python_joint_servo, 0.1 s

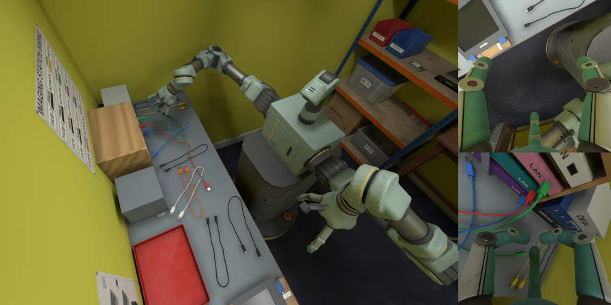R joints 121 77 -109 116 -142 96 -85, 505 -480 949, 56 -26 -79, 0 -95 31, 18, tips 0 -17 133, 15 9 133, -15 9 133. L joints 154 63 -103 114 -114 160 -101, 270 334 1126, 0 0 -100, 0 -100 0, 142, tips 0 82 147, 71 -41 147, -71 -41 147. Torso joints 222. Base. Camera 630 328 1714, -34 -45 -82, -86 49 9
right.servo_j([2.113, 1.349, -1.896, 2.029, -2.479, 1.681, -1.488])
right.gripper.move(0.018)
right.move_thumb(0.000, -0.017, 0.133)
right.move_index(0.015, 0.009, 0.133)
right.move_middle(-0.015, 0.009, 0.133)
left.servo_j([2.696, 1.100, -1.802, 1.996, -1.982, 2.793, -1.762])
left.gripper.move(0.142)
left.move_thumb(0.000, 0.082, 0.147)
left.move_index(0.071, -0.041, 0.147)
left.move_middle(-0.071, -0.041, 0.147)
torso.move(0.222)
base.move(0.000, 0.000, 0.000)

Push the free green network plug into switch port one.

right.servo_j([2.100, 1.346, -1.930, 2.069, -2.596, 1.835, -1.329])
right.move_middle(-0.015, 0.008, 0.132)
